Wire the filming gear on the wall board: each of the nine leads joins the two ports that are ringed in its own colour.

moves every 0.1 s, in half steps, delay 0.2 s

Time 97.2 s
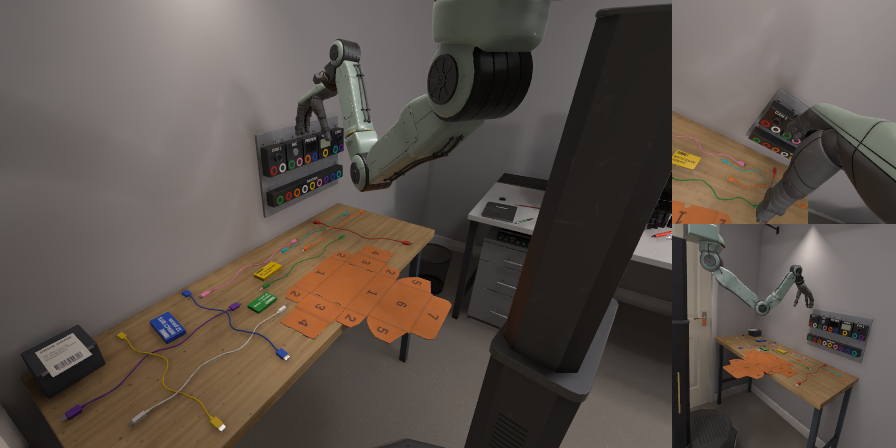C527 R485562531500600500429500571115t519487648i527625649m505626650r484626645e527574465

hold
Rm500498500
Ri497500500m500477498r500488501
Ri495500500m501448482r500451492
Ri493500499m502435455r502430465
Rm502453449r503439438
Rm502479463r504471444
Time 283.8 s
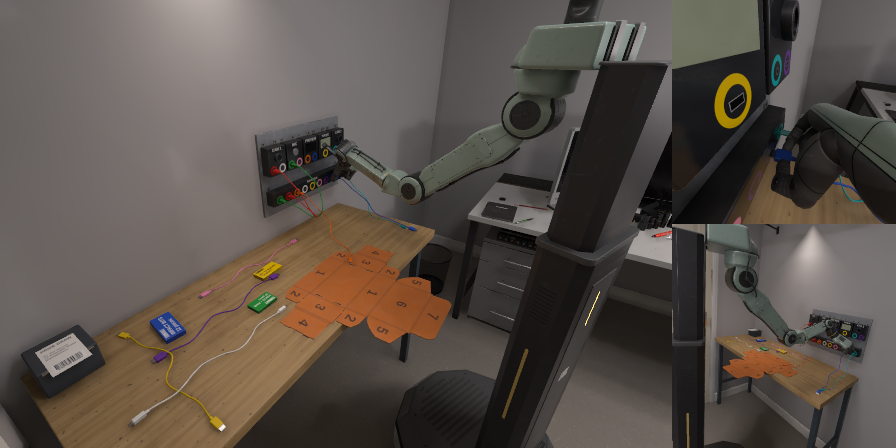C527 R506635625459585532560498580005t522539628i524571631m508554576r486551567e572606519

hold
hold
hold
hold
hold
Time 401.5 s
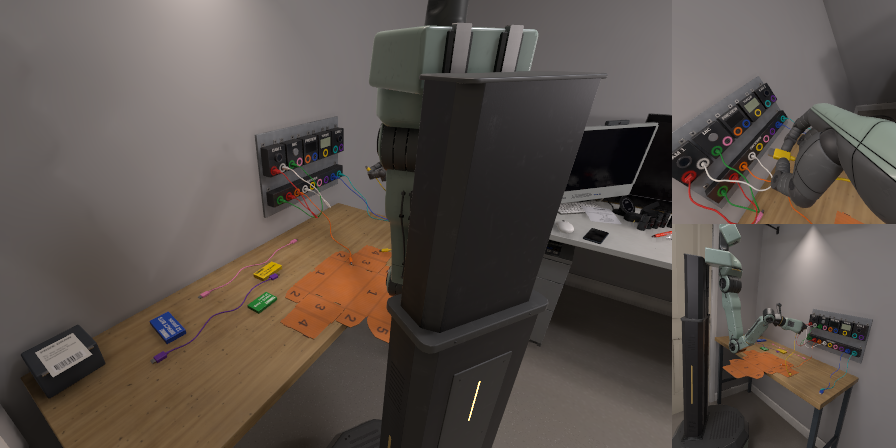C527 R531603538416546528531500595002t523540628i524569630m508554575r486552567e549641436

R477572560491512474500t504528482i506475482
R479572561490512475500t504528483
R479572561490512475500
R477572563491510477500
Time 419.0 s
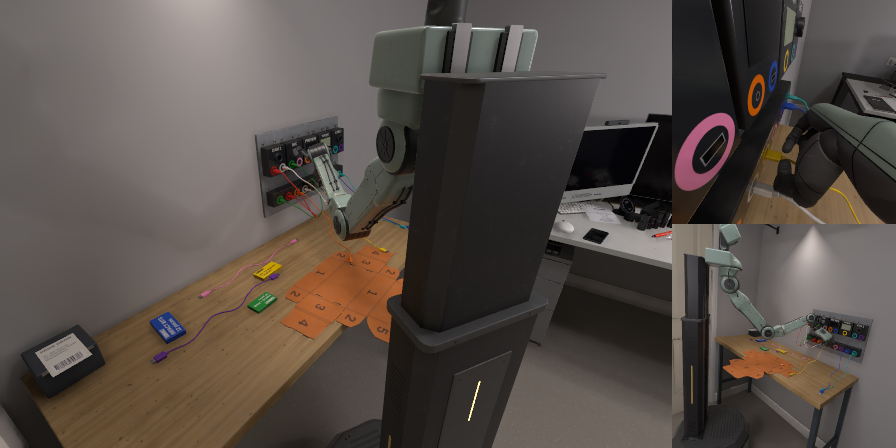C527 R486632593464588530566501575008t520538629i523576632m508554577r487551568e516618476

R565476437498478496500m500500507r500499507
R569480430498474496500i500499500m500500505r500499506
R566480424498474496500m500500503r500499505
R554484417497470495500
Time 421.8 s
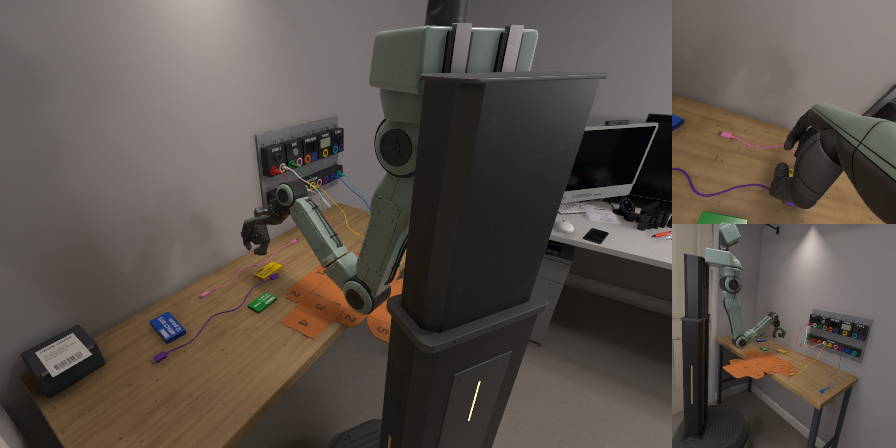C527 R431649482481596480429501571013t522534629i523579631m508552589r487548579e521642427

R415546488500480500500
R414546492502480501500
R420548491502482501500
R430550489502484501500
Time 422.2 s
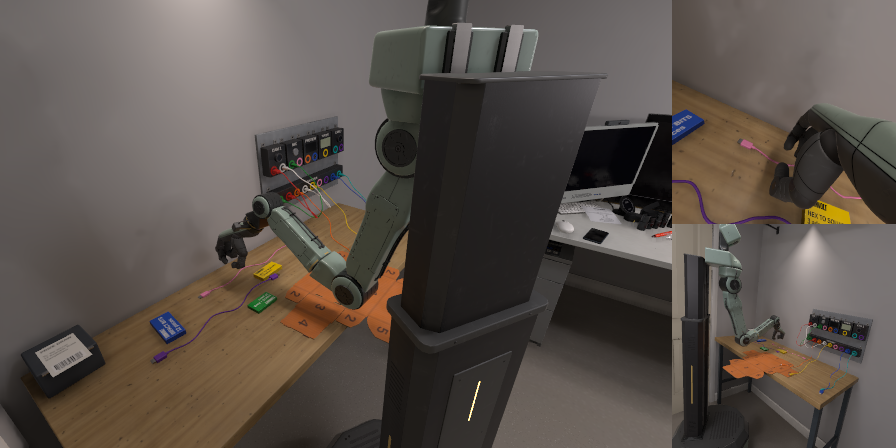C527 R413659478485597478419501559013t522534629i523579631m508552589r487548579e512639430

R447550488500484503500
R471548488500488503500
R489538491502494501500
R497518497502498501500
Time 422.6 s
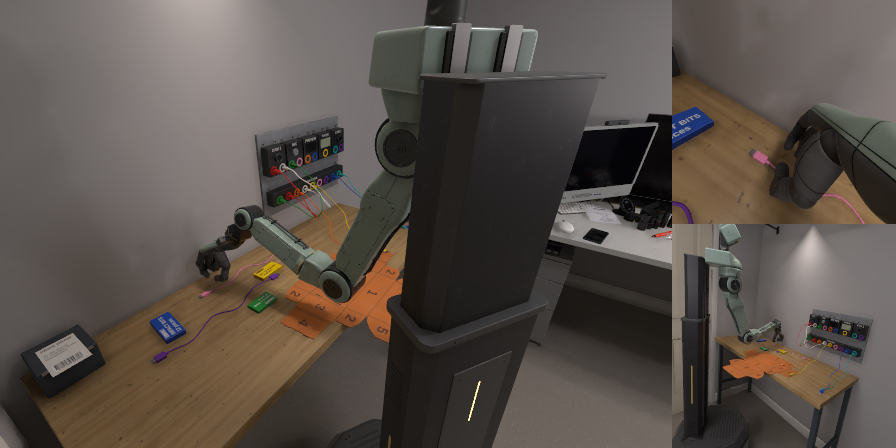C527 R401670475488597477412501548013t522534629i523579631m508552589r487548579e507637432

hold
hold
hold
R492506485
R485514471
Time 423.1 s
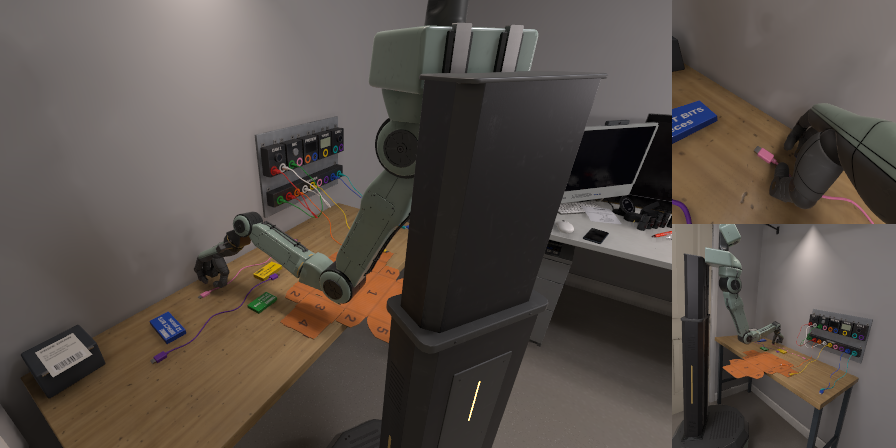C527 R401673475488597477412500547013t522534629i523579631m508552589r487548579e507637432

R485520474
R489524482
R495526490
R500524497
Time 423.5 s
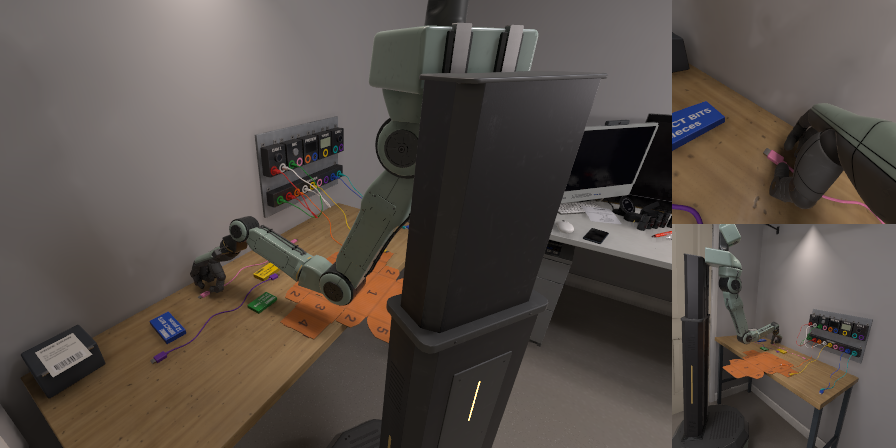C527 R398676470488597477412500548013t522534629i523579631m508552589r487548579e507637430

R500514500
Ri500501500
hold
hold
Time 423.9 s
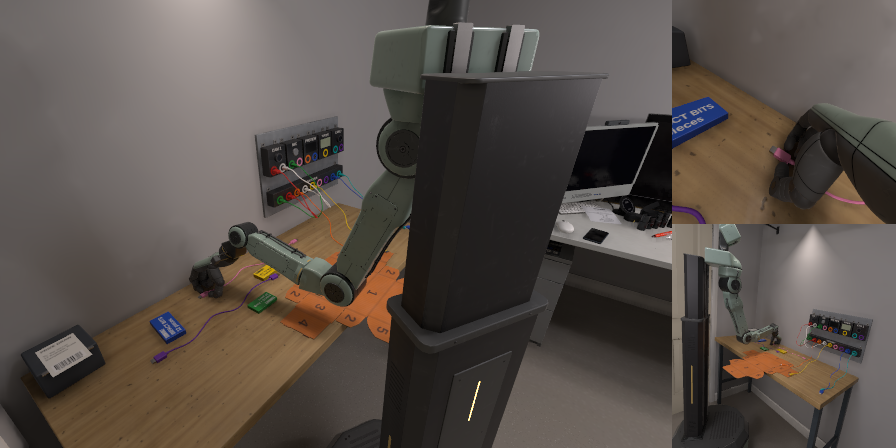C527 R397679469487597478412499548013t522534628i523578630m508552589r487548579e507638429

Rt500503501i500497501
Rt500504501i500496501
Ri500495500
R501512498t500503500i501495500
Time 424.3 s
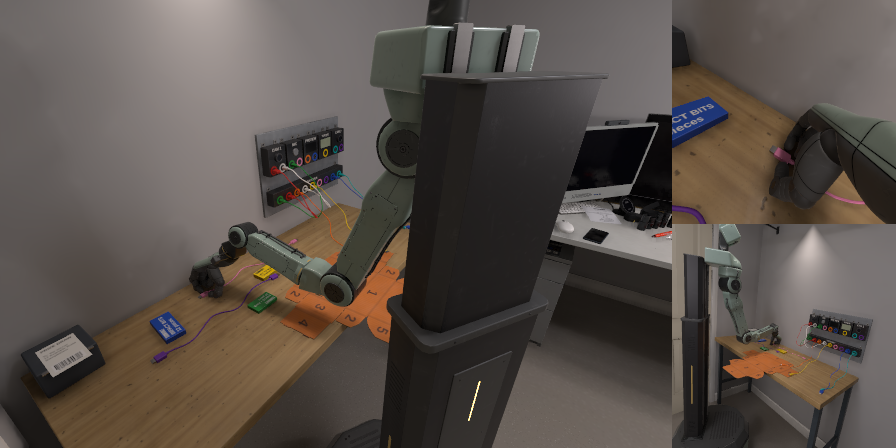C527 R397679469487597478412500548010t523535628i523576631m508552589r487548579e507638429

Ri501495500
Rt499502501i500495501
Rt499502501i500496501
Rt500504499i501496498
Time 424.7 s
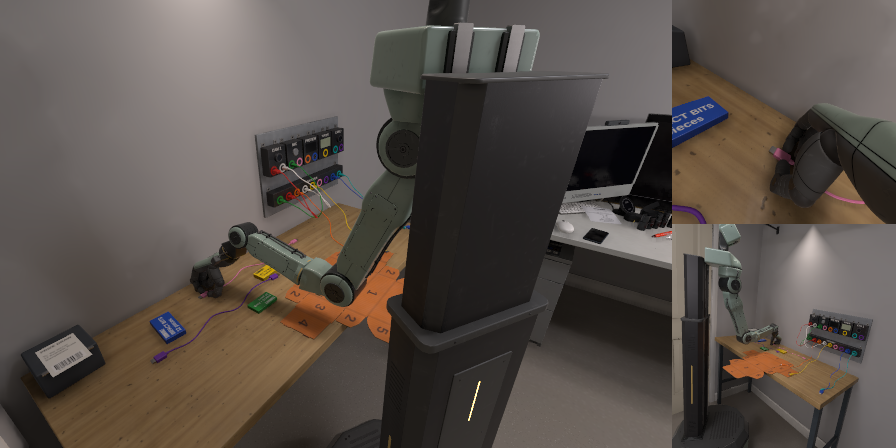C527 R397679469487597478412500548005t523538628i524571630m508552589r487548579e507638429

Rt501515493i503486491m500500497r500500497
Rt503525486i505477484m500500496r500500496
Rt503527484i505475482
Rt504529483i506473481m500500496r500500497
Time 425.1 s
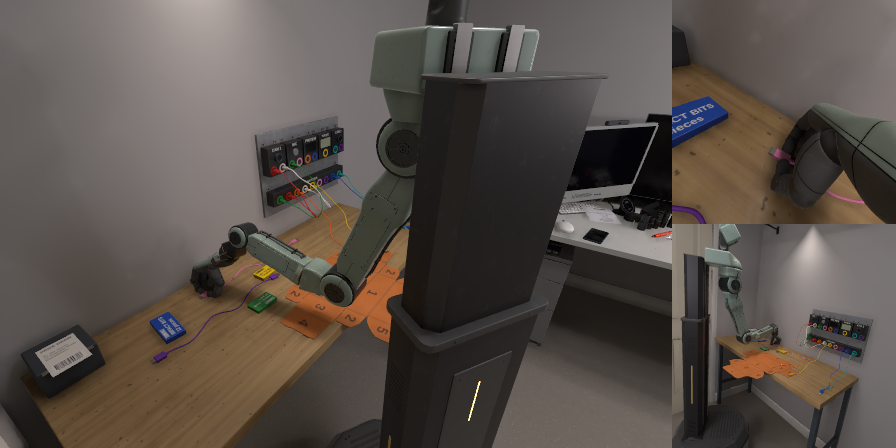C527 R397679469487597478412499548003t523539627i525569630m508552587r487548577e507638429

Rm500500496r500500497
Rm500500496r500500497
Rm500500496r500501497
R502500501m500500496r500501497
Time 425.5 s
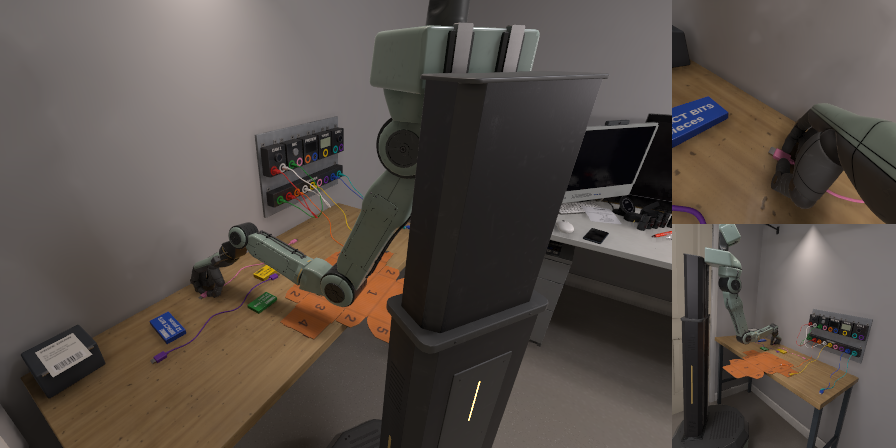C527 R398679469487597478412499548002t523540628i525570630m508552582r487548573e507638429

R503482505498500499500
R503454508497502500500m500501497r500501497
R503428505495502503500t504525485i506475482m500501497r500501497
R501416498490504505500t503522488i504478485m500501497r500501497
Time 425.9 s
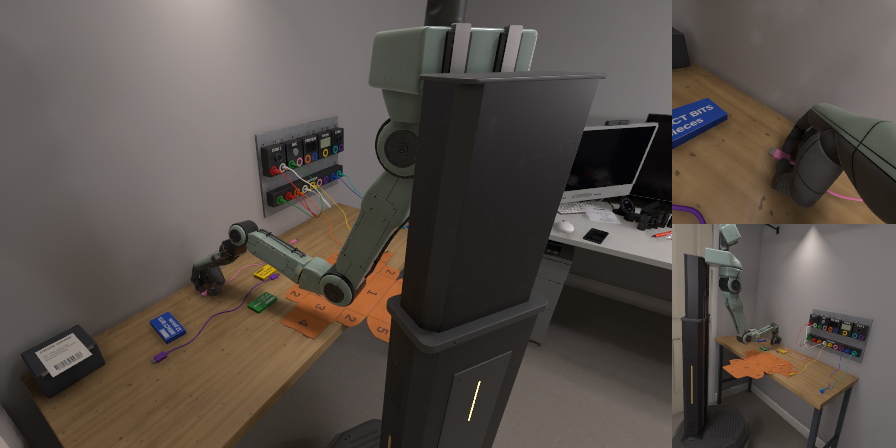C527 R398674470487596477412500548002t522540628i525570631m508553578r487550570e507637430

R498410490485508508500t503518491i504482489m500501497r500501497
R495406485484510510500r500501498
R492404482482508511500t503521489i504479486m500501500r500501499
R494404482482508511500t503524487i505477484m500500501r500501501
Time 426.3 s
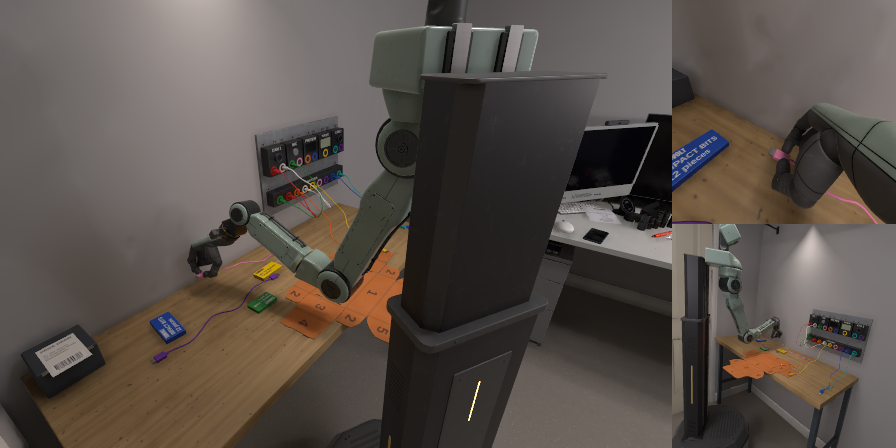C527 R397655468480593469415499553003t522540628i524569631m508554574r487551566e505636432

R496404483481508510500t504526484i506475481
R496404486480506511500t505529482i506472479m500500501
R498406490481504513500
R501404493483502514500
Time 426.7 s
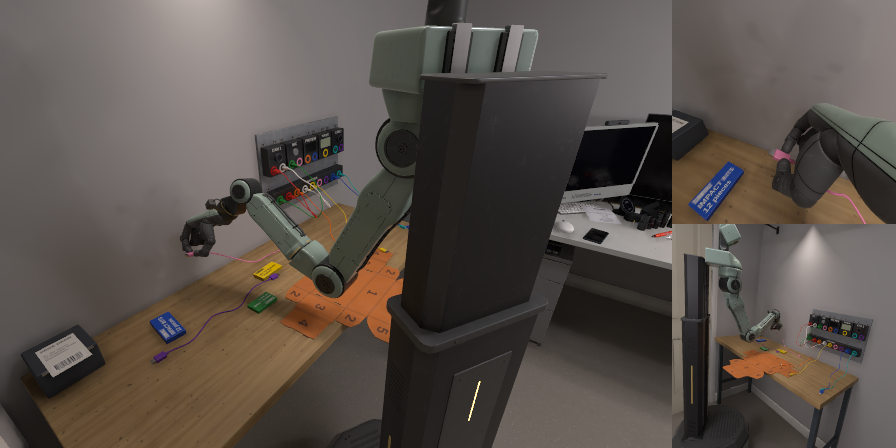C527 R396633464470585458419500558003t522540628i525570631m508554575r487552567e501634435

R504404493481502513500t505527483i506473480
R504404493481502513500
R505406494481500513500t505528482i506472479
R505404497483498514500
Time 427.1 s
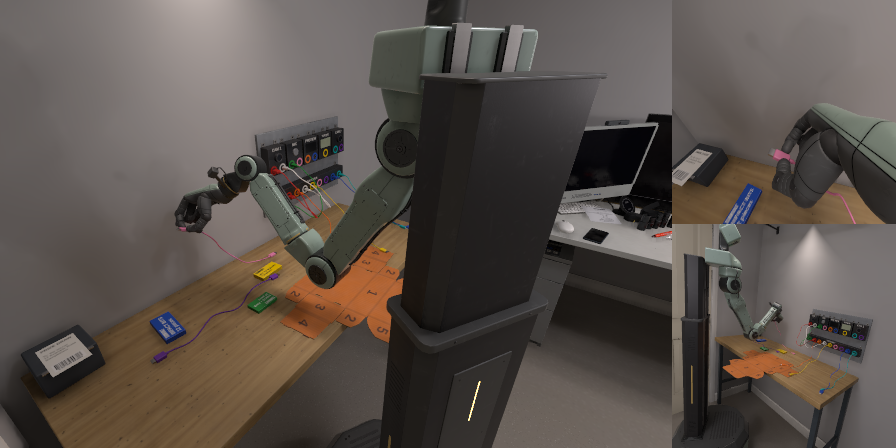C527 R396611462460575448420500560003t522540628i524570631m508555575r487552567e496630441

R505404497483498514500
R505404497481500513500t505526484i506475481
R507406495481500513500
R508408497483500514500t504522487i505478484m500500499r500501499
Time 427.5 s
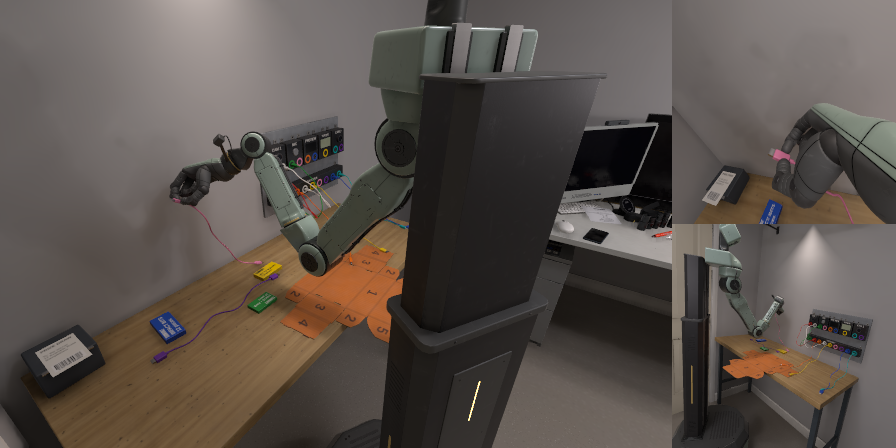C527 R397589460454563438420500560003t522540628i525569631m508555575r487552567e491625448

R514410502483500514500t503518490i504481487m500500498r500501498
R522422506483500514500t503514493i503485490
R529442509484502512500m500500499r500499500
R536466513486502509500t504518491i504482488m500500501
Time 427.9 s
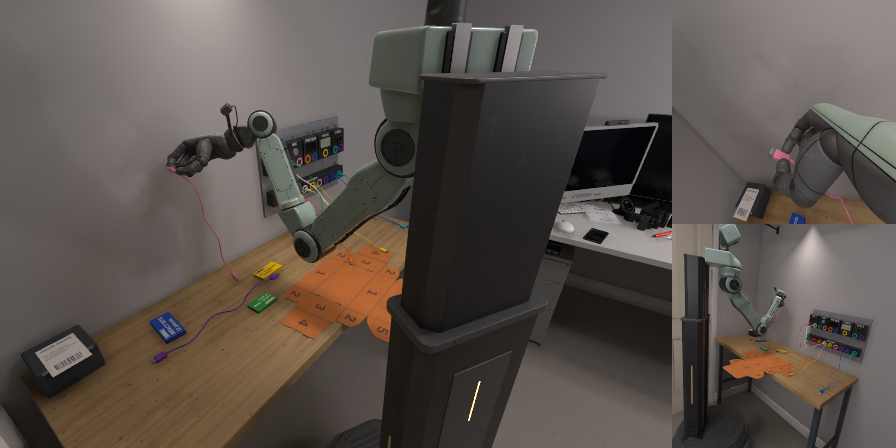C527 R400569460447549431420500560003t522540628i524569631m508555574r487553566e488619455

R544486520491502508500t502514493i503486491
R550498525492504506500
R556502530492506506500m500500501r500500501
R565502532491506508500
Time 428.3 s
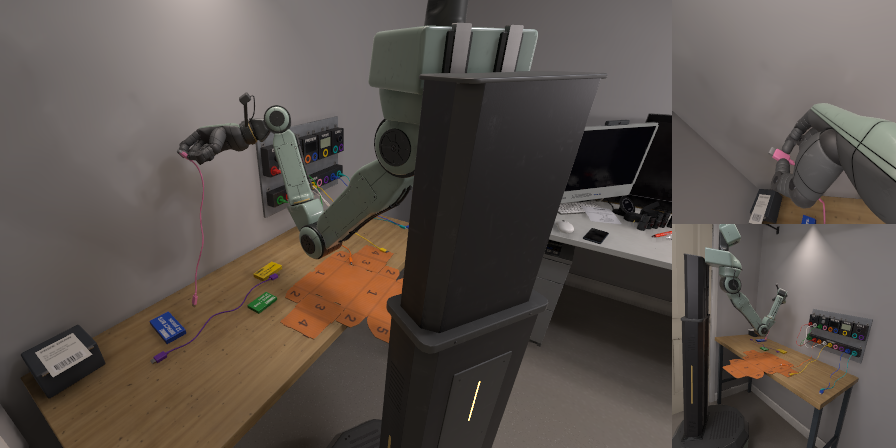C527 R409564464443540429422500563003t523539628i524569631m508555575r487552566e494621458

R574500537491506508500t502515493i503485491
R581500541491508508500
R587502546489508509500t503518491i504482489
R593502549489510509500t503521489i504480486
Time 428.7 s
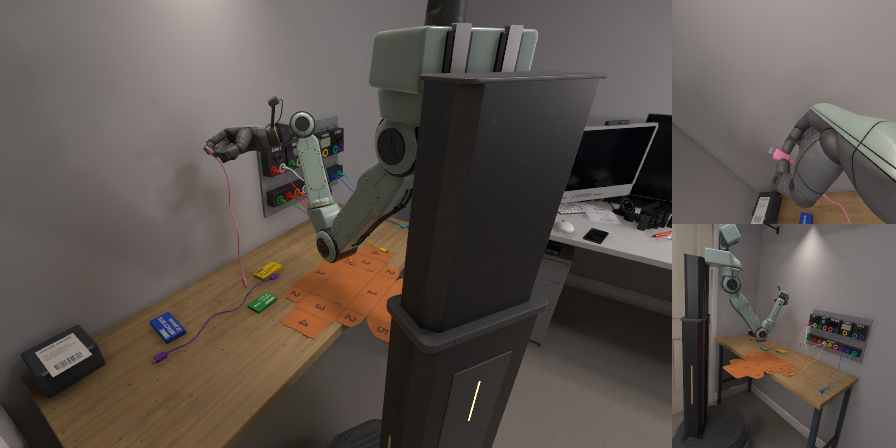C527 R425564473436532430426500567003t523539628i524569631m508555575r486552567e507626460

R594500550491512508500t504524487i505477484
R593500552493514508500t504527484i506475481
R592502553495514506500t505529482i506473479
R592502553496514505500
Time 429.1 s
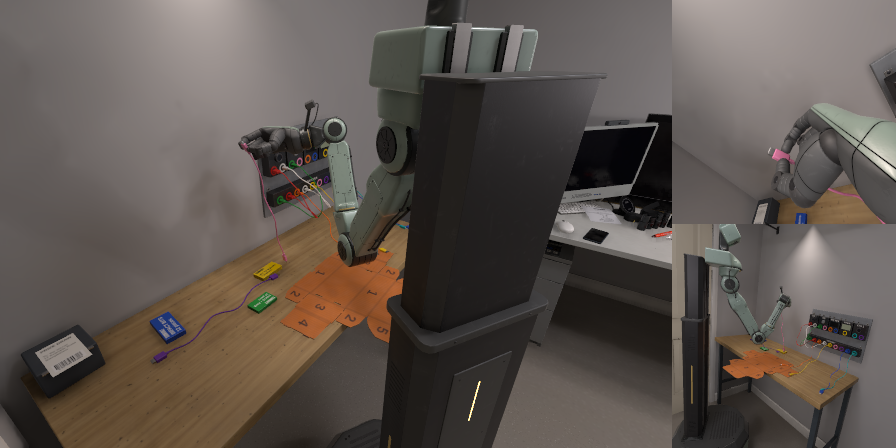C527 R445564484428522435433500574003t522540628i525569631m508555575r486552567e522630460

R592500553496516505500
R590500555497520503500
R590500555499520502500
R590502555499522502500
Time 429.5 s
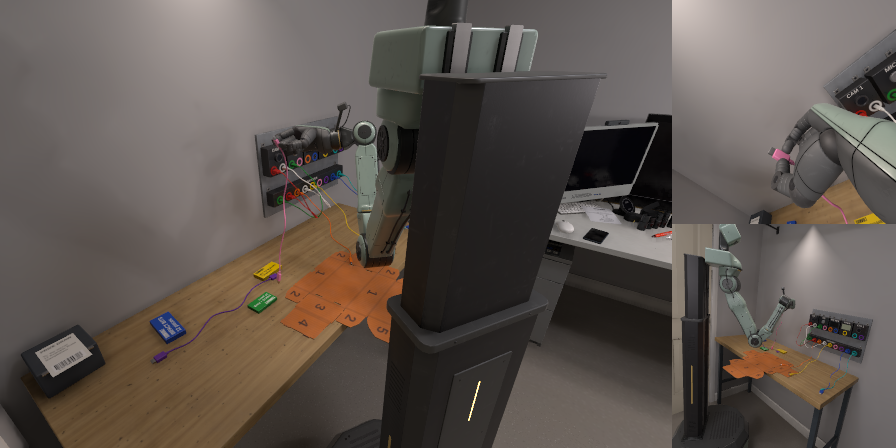C527 R465564496419518445444500583003t523540629i524569631m508555575r486552567e534632460

R590502555500524500500
R590502555500526500500
R592502553500528500500
R591502550500528500500
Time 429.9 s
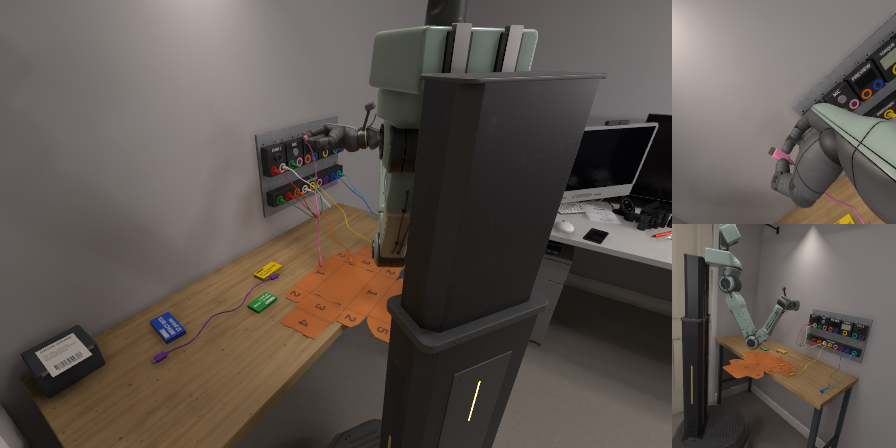C527 R485564509410517460460500592003t523540629i524569631m508555575r486552567e545632460

R593502549500530500500
R593502549500532500500
R591502547500534500500
R593504546500536497500
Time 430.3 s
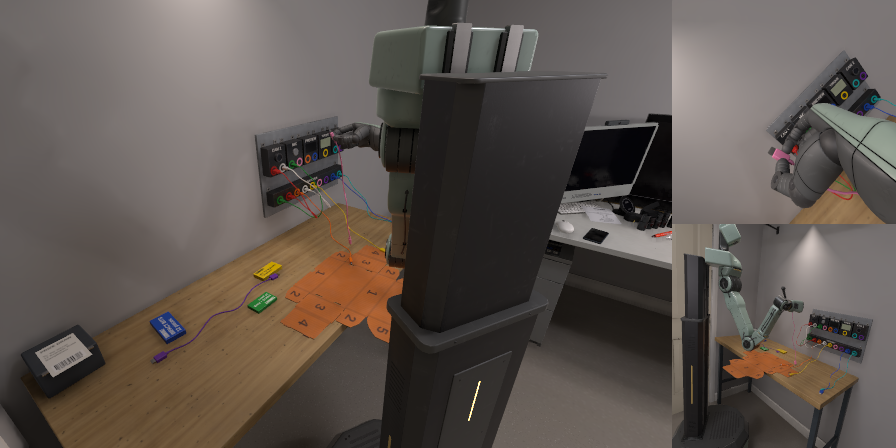C527 R505564521403517482482500598003t523540629i524569631m508555575r486552567e554632458

R594504544500536497500
R592504543500536500500
R592504543500536500500
R588504542500536500500
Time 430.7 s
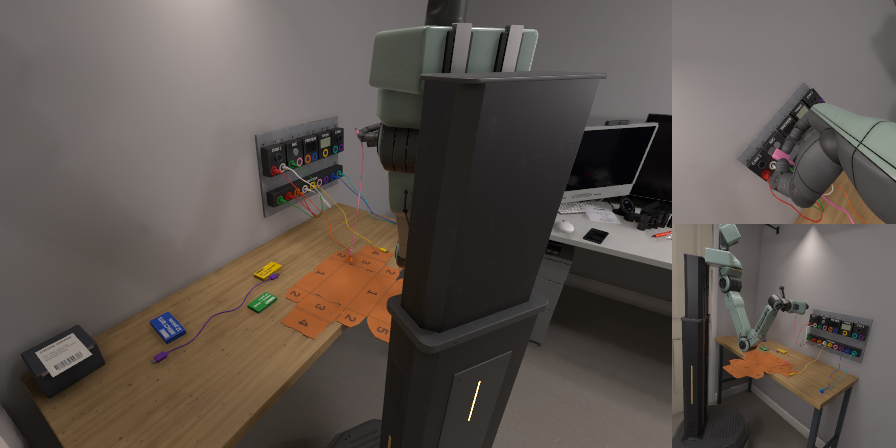C527 R526565532402517508508500600003t523540629i524569631m508555575r486552567e561632455

R581504538500534500500
R573504535500532500500
R566504531500530500500
R557502526500526500500
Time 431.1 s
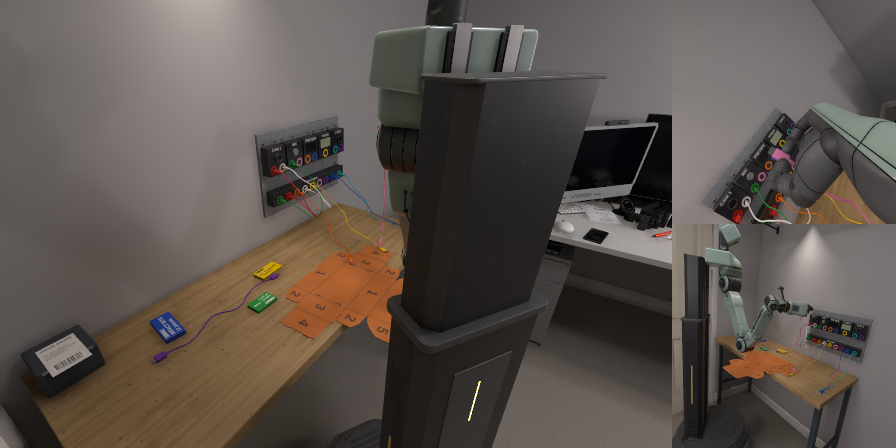C527 R544565541407517532533500594003t523540629i524569631m508555575r486552567e564632453

R548502524498522499500
R538512523500518497500t504528483i506474480
R526530522498516496500t503525485i505476483
R513544522497512495500t503522487i505478485
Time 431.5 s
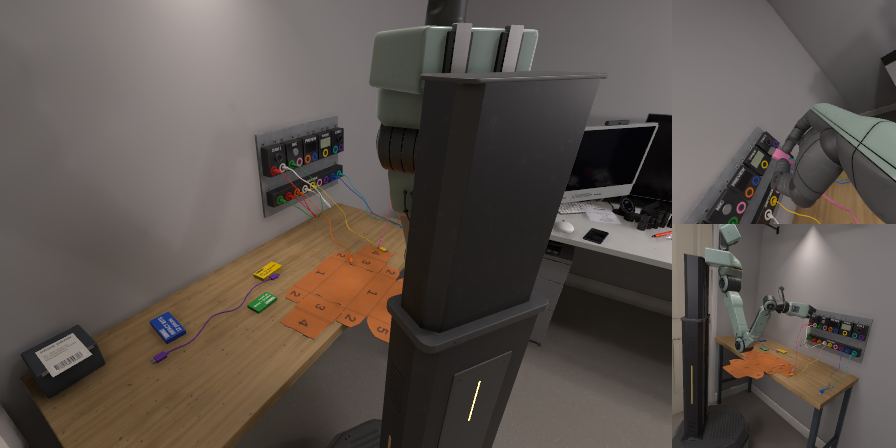C527 R556567547414518547548500588003t523540629i524569631m508555575r486552567e565632452

R503550518497508495500
R494554516495506493500t503519489i504481487
R484556515494502492500i504481487
R477562520494500489500
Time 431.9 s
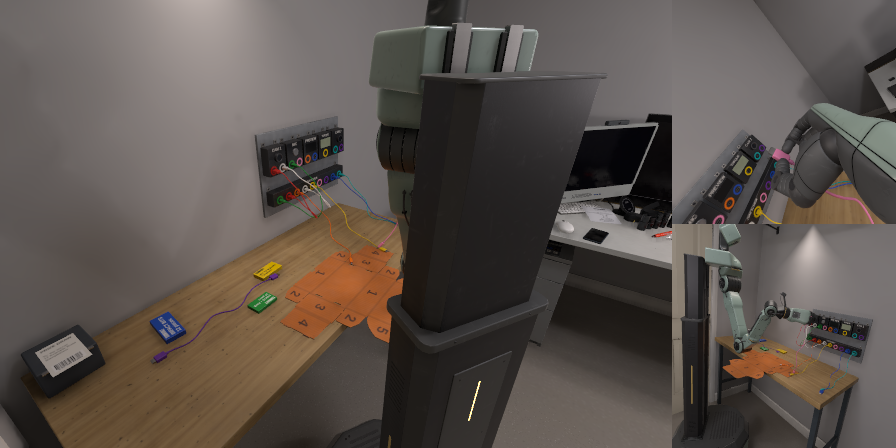C527 R557578551418523552554500584003t523540629i524569631m508555575r486552567e561635448

R471568528490500484500t502516492i504484490m500500499r500500499
R466574534487500481500
R462578538486500477500t502519489i504481487m500499500
R460578540484500476500t502517491i504484489
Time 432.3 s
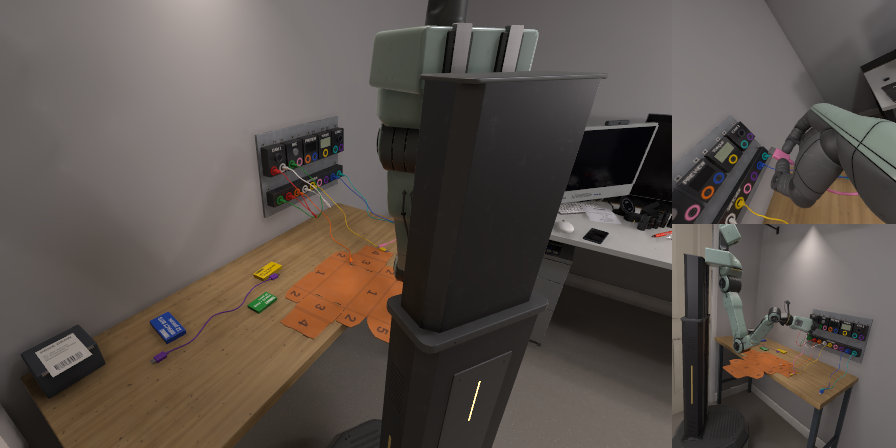C527 R551593557421535550553500585003t523540629i524569631m508555575r487552566e556637446

R460578542484500476500t502520489i504481487m500500501r500500501
R460580542484500476500t503522488i505478485
R460580542484500476500t503525486i505476483
R459578544485502474500t504528483i506474480
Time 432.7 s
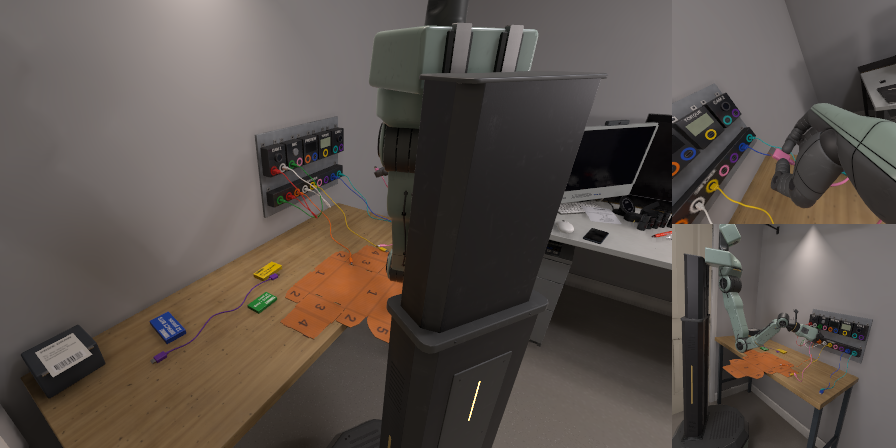C527 R543612566429555544553500585003t523540628i525569631m508554575r487552567e550637448

R456578544487502475500t504529482i506473479
R456578544487500478500
R455576546487500481500
R455574549489502482500
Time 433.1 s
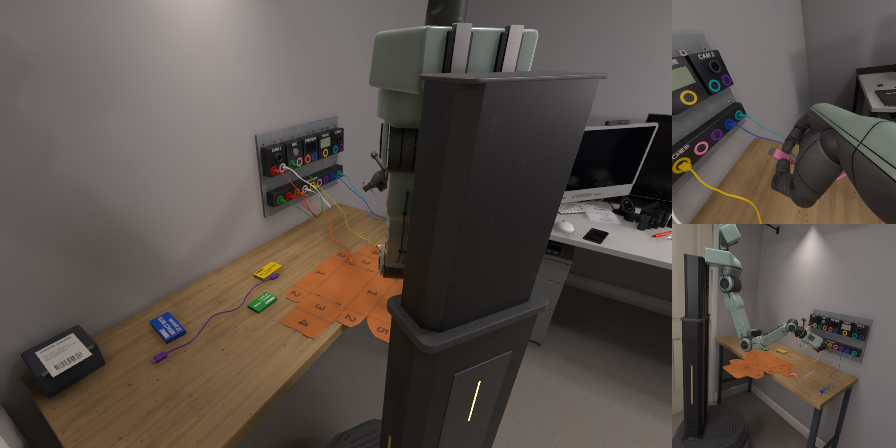C527 R534631576440571537552500585003t523540628i525569631m508554575r486552567e545635453

R453574552490502484500
R450572552490500484500
R451572550492500485500
R463554539495502488500
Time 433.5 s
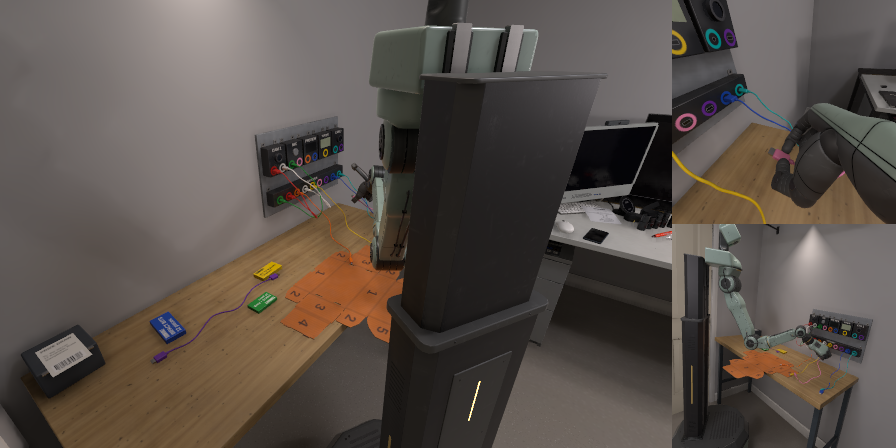C527 R523648586450581530552501585003t523540629i525569631m508554575r486552567e539632460

R483524520
hold
Rt504527483i506474480
R501498498t504524486i505477483m500500499r500501499
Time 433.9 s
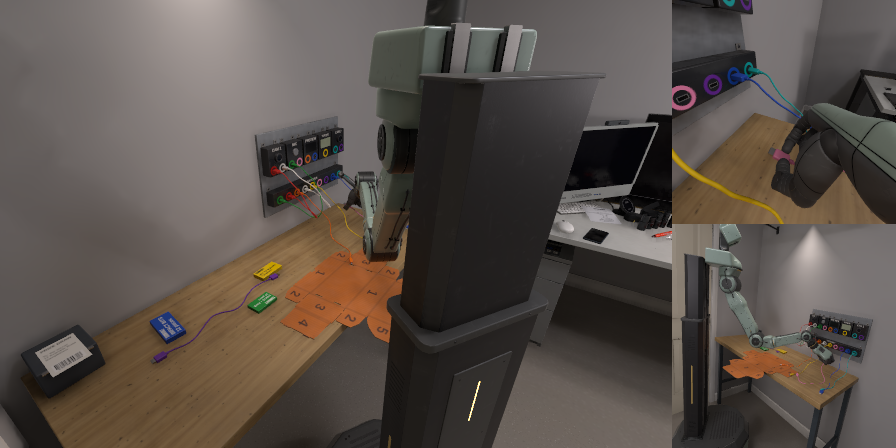C527 R518656592455585528553500585003t523540629i525569631m508554575r486552567e536630464

Rt503520489i504480486m500501497r500501498
R496506505t502516492i503484490
R479532521497500495500t502513493i503486491m500500499
R462558541494500489500t502513494m500499501r500500501
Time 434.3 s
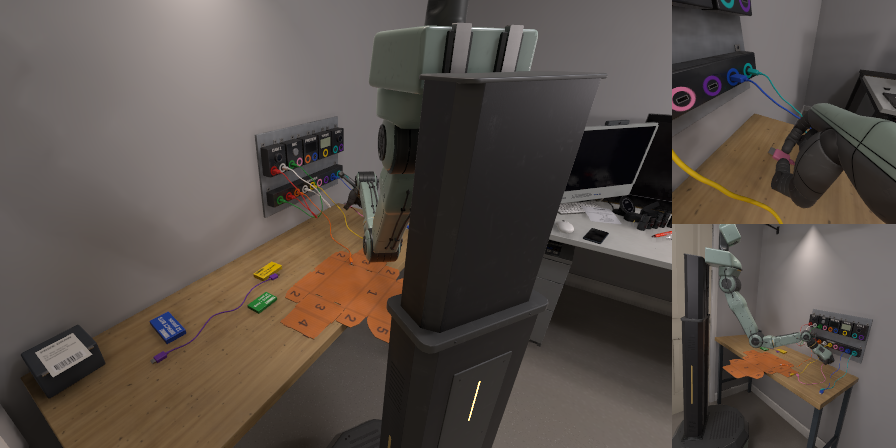C527 R518656592455585528553500585003t523540628i525569631m508555573r487553566e536630464

R456566544494500489500t503514494i501485490m500499502
R460560537495500490500t503517492i500482488
R469548523497500495500t504520489i498480486r500499501
R477540514t505524486i495479485m500500501
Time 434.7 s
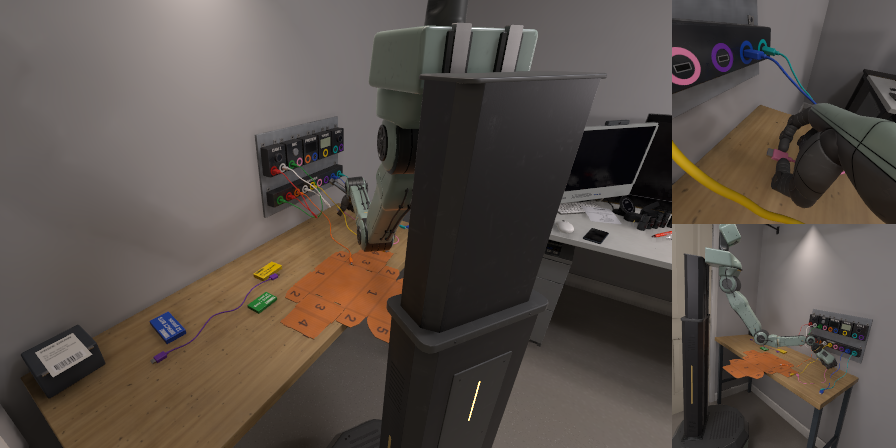C527 R510670600461589524552500585002t521540629i534567630m508554575r486553567e531623473

R480536511t506526484i503475481
R482532511t506529482i506473479
R491518508i506473479
Rt504528482i506475481
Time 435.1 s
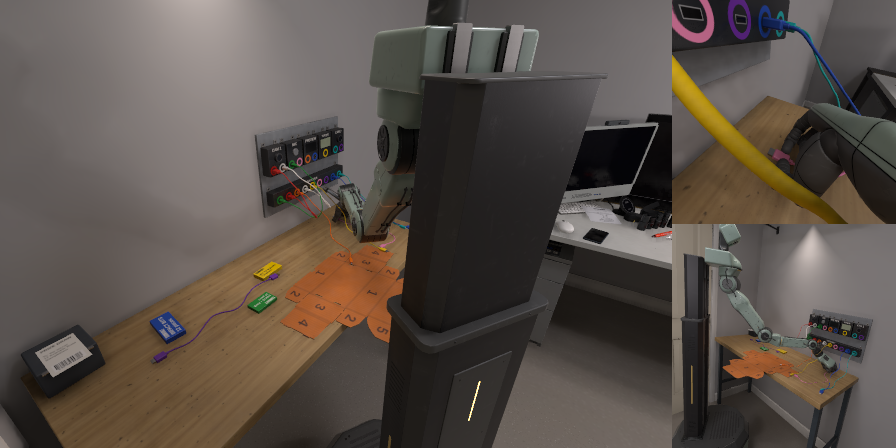C527 R505678603462589523552500585003t524539629i524569631m508554575r487552567e528619477

Rt502524485i505478484m500501499r500501499
Rt501521488i504481487m500501497r500501498
Rt501516491i503485490
Rt500513493i502488492m500500499
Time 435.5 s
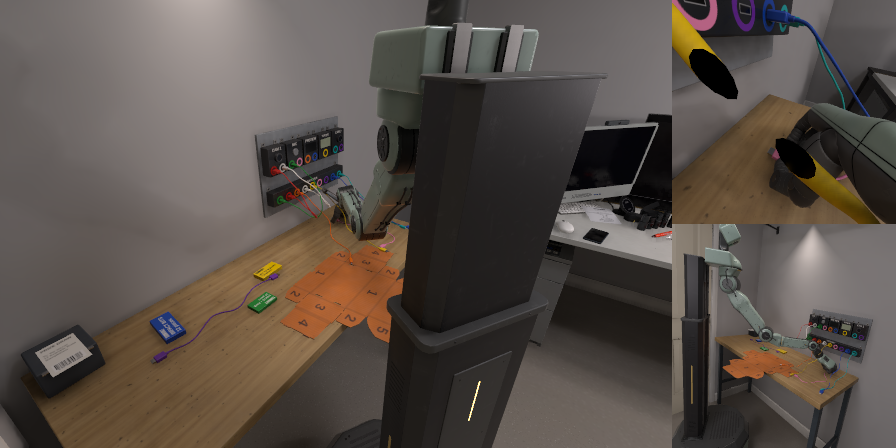C527 R505678603462589523552500585003t525540629i525569631m508555574r486552566e528619478

Rt500506497i499493496m500500501
Rt501500501i497499500r500500501
Rt502499500i499500500
Rt501499500i500501500
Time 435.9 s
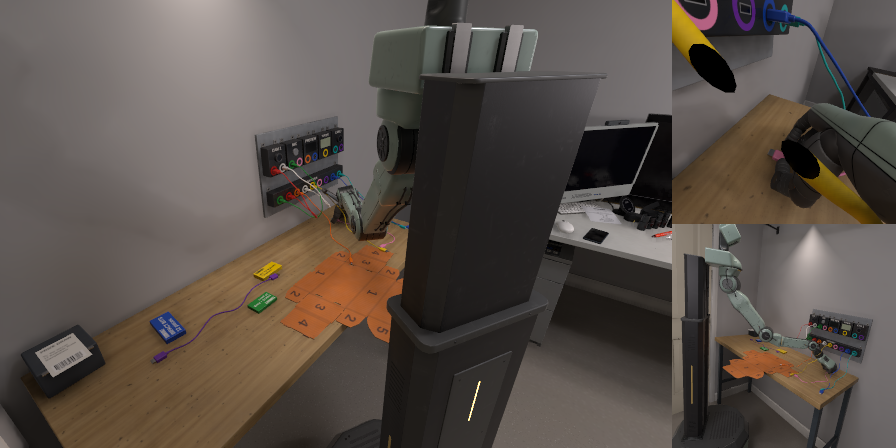C527 R505678603462589523552500585004t524539629i524569631m508555574r487552566e528619478

Ri500501500
Rt500499500i500502500m500499501
Rt500495500i500507500m500499503r500499502
Rt499493501i499509499m500498508r500497507
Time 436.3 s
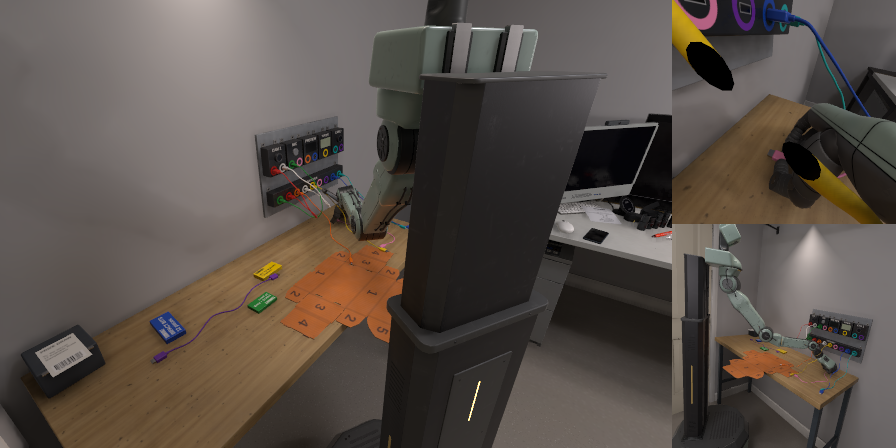C527 R505678603462589523552500585006t525538629i524571631m508555574r486552566e528619478

Rt498496500i499505499m500498509r500497508
Rt498501500m500498509r500497508
R503490497m500500507r500499506
R511474494m500500505r500500505
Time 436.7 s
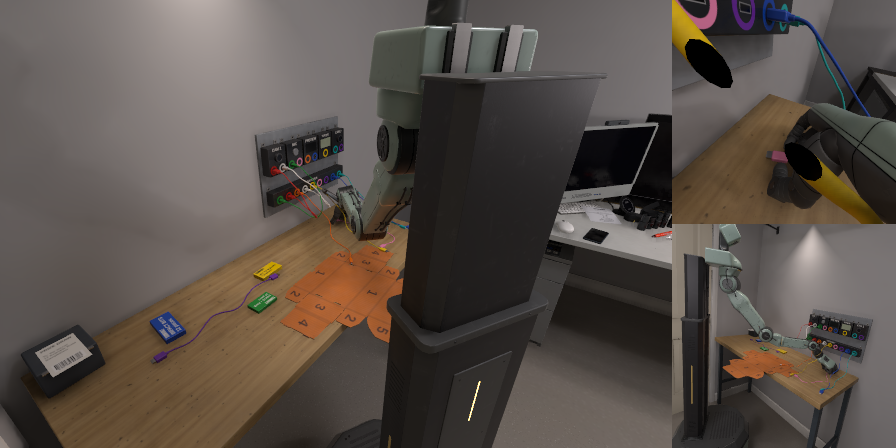C527 R505678603462589523552500585013t523533629i523578630m508552584r487549575e528619478

R522470487r500500503
R531478479m500500502
R529490482
hold
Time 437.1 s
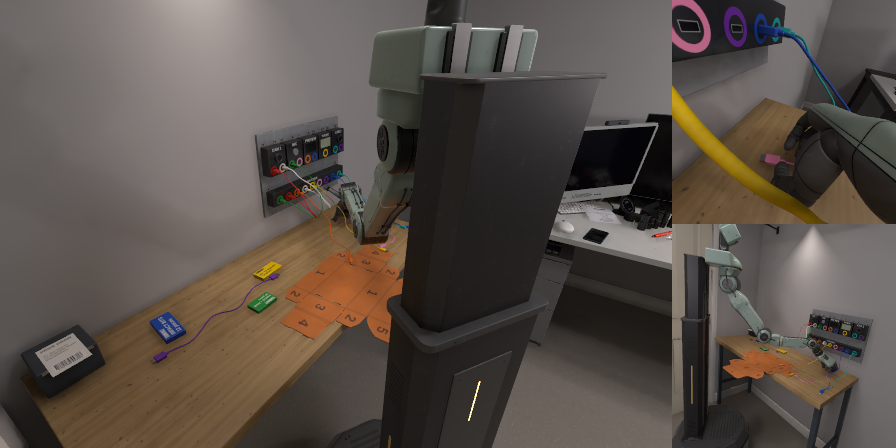C527 R510673600462589524553500585011t523535629i523578630m508552589r487548579e531622474

hold
hold
hold
R493502505500490500500t499502500i500498500
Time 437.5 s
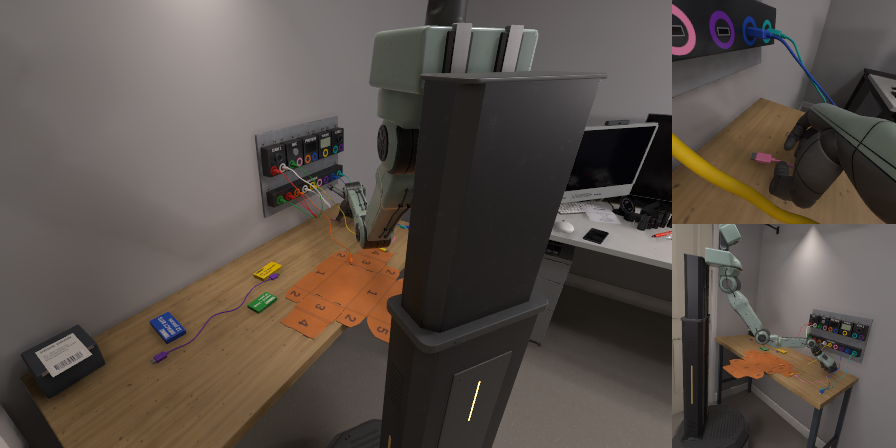C527 R511673600462589523552500585011t523535629i523578630m508552589r487548579e531623473

R488508511500478500500t499502499
R485514514500474500500t500509496i501492497m500500498r500500498
R485520514500478500500t500502500i500498500m500501500r500500501
R492524506500486500500t501503499i501496499m500500499r500500499
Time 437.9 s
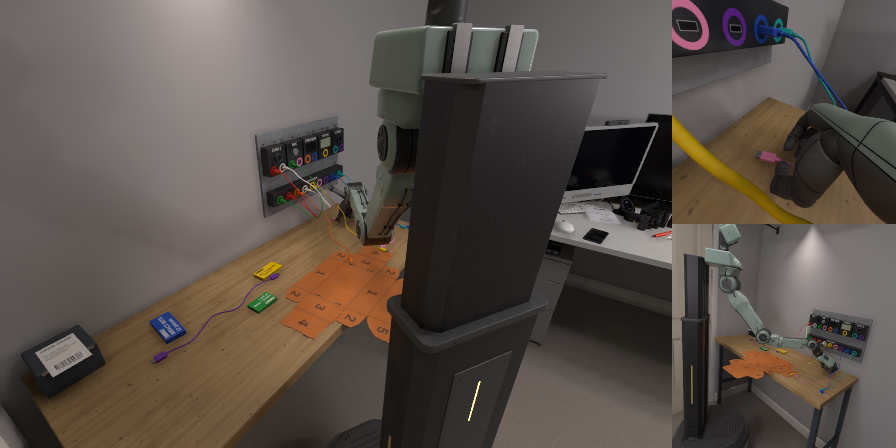C527 R509675601459590518541500591007t522538628i524575630m508552589r487548579e532621476

R497522500t501508497i501491496m500500497r500501497
R498514499t500498501i500501501m500500501r500500501
R500504500i499504502r500500502
Rt499496502i499505502
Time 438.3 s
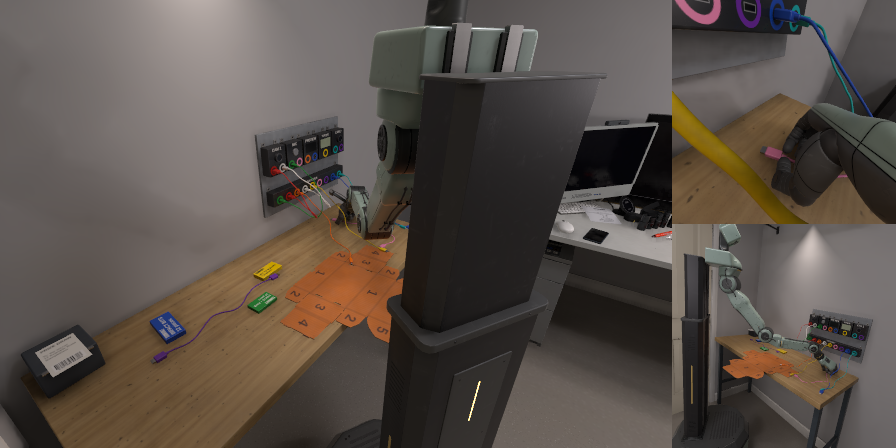C527 R508679602458589515535500594001t523542627i524571629m508552587r487549577e533619478

Rt499496502
Rt499500502i500499501
Rt499504501i500496501
hold
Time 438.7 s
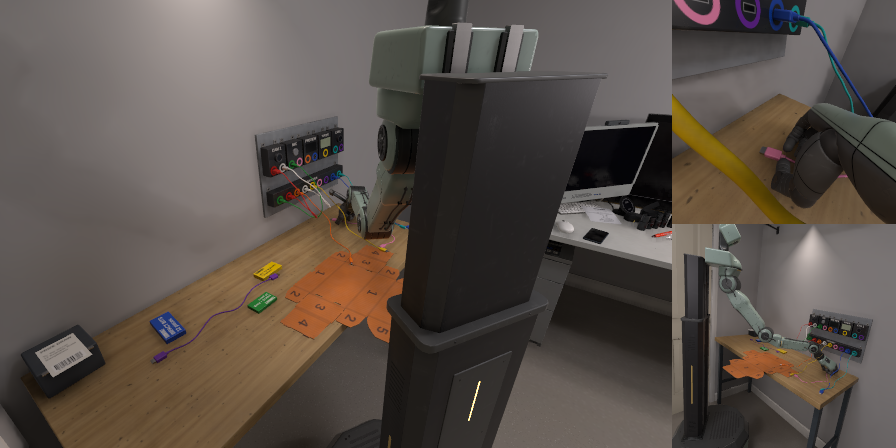C527 R508679602458589516535500594005t523540628i524574630m508553589r487549580e533619478

Rt500504500i501495500
Rt500503500i501494500
Rt500498500i500499499
Rt500503498i501496497m500500498r500500498
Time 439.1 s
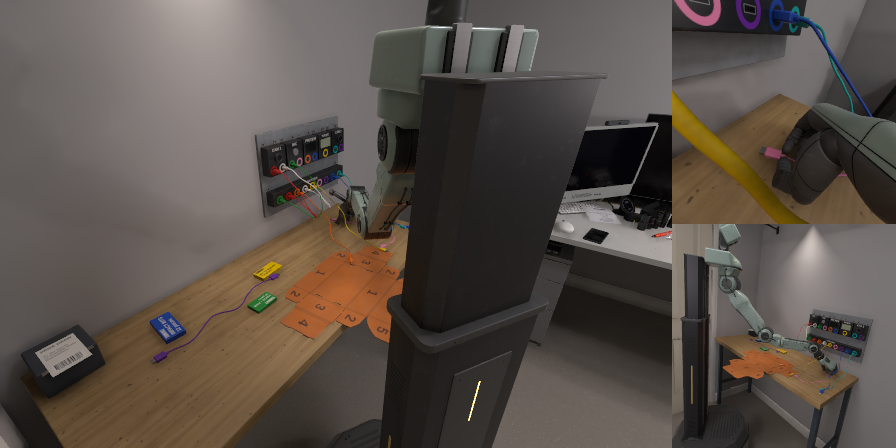C527 R508678602458589516535500594000t523543629i524570632m508553589r487549580e533619478

Rt501507496i502492495m500499496r500500496
Rt501510495i502490494
Rm500500496r500500496
Rt501511495i502489494m500500496r500500497
